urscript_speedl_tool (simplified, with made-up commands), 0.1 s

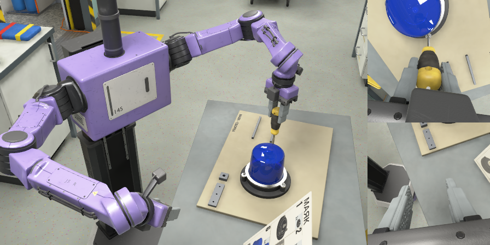R -69 782 661, 36 71 61, 86 0 -50, 50. L 279 783 1035, -2 100 -2, -58 0 82, 32. Base. Camera 1864, -2 61 79, 100 3 0

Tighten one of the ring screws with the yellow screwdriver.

right: speedl(in_tool([0.000, 0.000, 0.000, 0.00, 0.00, 0.00]), a=5)
right: rq_move(119)
left: speedl(in_tool([-0.006, -0.002, 0.000, -0.05, 0.00, 2.08]), a=5)
left: rq_move(255)
set_base([0.000, 0.000, 0.00])
